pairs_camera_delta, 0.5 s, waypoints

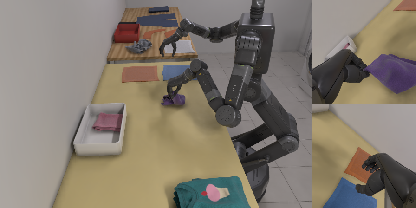R 80 -330 1727, -6 85 53, -100 -3 -6, 50, tips 15 14 124, 21 80 125, 4 79 125, -13 80 122, -28 82 109. L 95 -52 1436, -11 83 54, 98 17 -6, 0, tips 15 -40 125, 21 -53 126, 3 -46 124, -13 -47 122, -27 -49 109. Base. Camera 823, -3 -85 -53

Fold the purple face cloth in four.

R: position x=+4 y=+2 z=-11 rotation rx=-0.7 ry=-6.1 rz=-0.6 grip=+5 thumb thumb_x=+0 thumb_y=-3 thumb_z=+0 index index_x=+0 index_y=+2 index_z=+0 middle middle_x=+0 middle_y=+3 middle_z=+0 ring ring_x=+0 ring_y=+2 ring_z=+0 little little_x=+0 little_y=+3 little_z=+0 | L: position x=-13 y=-30 z=-6 rotation rx=+1.3 ry=-1.1 rz=+4.9 thumb thumb_x=+5 thumb_y=-41 thumb_z=-23 index index_x=-2 index_y=+26 index_z=-12 middle middle_x=+2 middle_y=+9 middle_z=-5 ring ring_x=+0 ring_y=+0 ring_z=+0 little little_x=-1 little_y=+0 little_z=+0 | base forward=+0 left=+0 turn_left=+0.0
